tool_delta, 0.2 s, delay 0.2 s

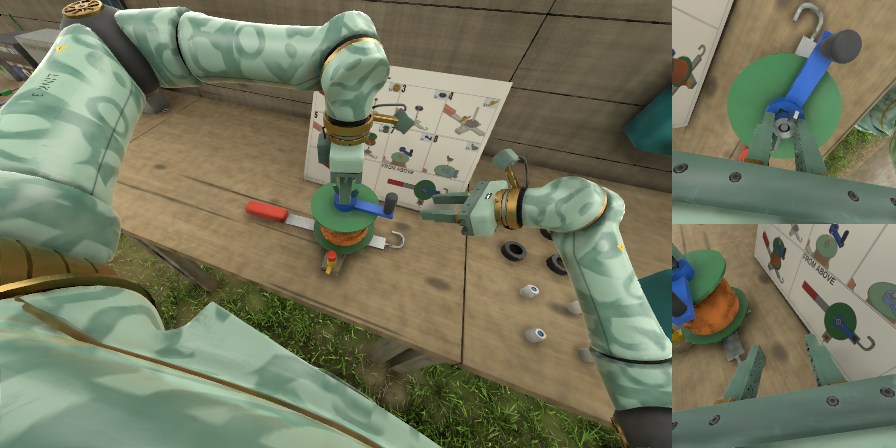R 210 366 318, -63 58 52, 64 0 77, 48. L 18 308 305, 1 100 0, -5 0 -100, 22. Base. Camera 454, 0 80 60, 100 0 0

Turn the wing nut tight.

R500500500500500500500 L502500501502501597478 B500500500
